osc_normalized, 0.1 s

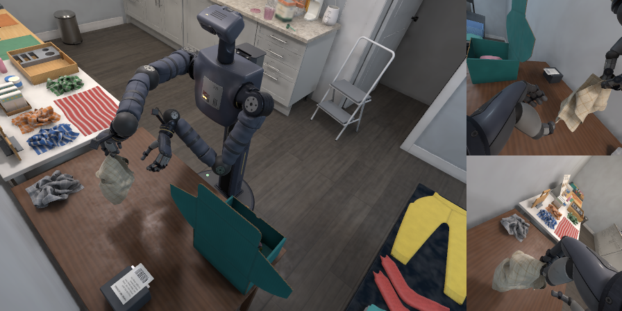R 621 18 298, 0 0 -100, 17 -99 0, 0, tips 14 41 122, 22 50 126, 3 48 123, -13 46 122, -28 49 109. L 502 42 199, 81 -14 -57, -17 -99 0, 47, tips 15 -16 124, 21 -78 125, 4 -78 125, -13 -79 121, -27 -80 109. Base. Camera 868 768 1057, -55 -44 -71, -70 71 11

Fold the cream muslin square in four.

[0.000, 0.000, 0.000, 0.000, 0.000, 0.000, 1.00, 0.000, 0.000, 0.000, 0.000, 0.000, 0.000, 0.000, 0.000, 0.000, 0.000, 0.000, 0.000, 0.000, 0.000, 0.000, 0.000, 0.000, 0.000, 0.000, 0.000, 0.000, 0.01, 0.000, 0.000, 0.000, 0.000, 0.000, 0.000, 0.000, 0.000, 0.000, 0.000, 0.000, 0.000, 0.000, 0.000, 0.000, 0.000, 0.000, 0.000]
